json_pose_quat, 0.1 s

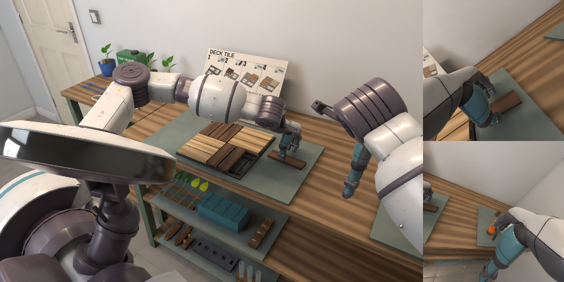R 644 -265 276, 0 0 -100, 97 -26 0, 119, tips 21 -14 152, 30 130 154, 6 130 155. L 868 69 56, 1 0 -100, -100 -9 -1, 50, tips 21 -23 154, 30 -93 155, 6 -93 155. Base. Camera 56 -382 753, 56 59 -57, 70 -72 -6
{"right": {"position": [0.644, -0.265, 0.276], "rotation": [0.001, 0.794, 0.608, 0.000], "gripper": 0.119, "thumb": [0.021, -0.014, 0.152], "index": [0.030, 0.130, 0.154], "middle": [0.006, 0.130, 0.155]}, "left": {"position": [0.868, 0.069, 0.056], "rotation": [0.005, -0.737, 0.676, -0.004], "gripper": 0.050, "thumb": [0.021, -0.023, 0.154], "index": [0.030, -0.093, 0.155], "middle": [0.006, -0.093, 0.155]}, "base": [0.000, 0.000, 0.000]}

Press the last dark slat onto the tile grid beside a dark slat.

{"right": {"position": [0.644, -0.265, 0.277]}, "left": {"rotation": [0.007, -0.736, 0.677, -0.004], "thumb": [0.021, -0.023, 0.153], "index": [0.030, -0.092, 0.155], "middle": [0.006, -0.092, 0.155]}}
